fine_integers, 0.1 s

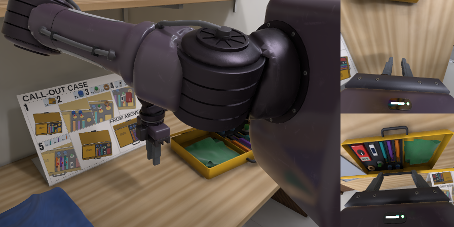R 524 -167 979, 44 12 -89, -27 96 0, 80. L 437 220 902, 0 0 -100, -96 -27 0, 23. Base. Camera -205 363 1365, 86 -26 -44, -29 -96 0
52376,-16671,97903,-3660,26423,861,7978,43720,22003,90151,-25008,18965,8,2350,0,0,0

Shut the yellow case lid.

49735,-17454,93192,-3818,27552,674,7599,43697,22020,90170,-25014,18969,-13,2350,-1,0,2
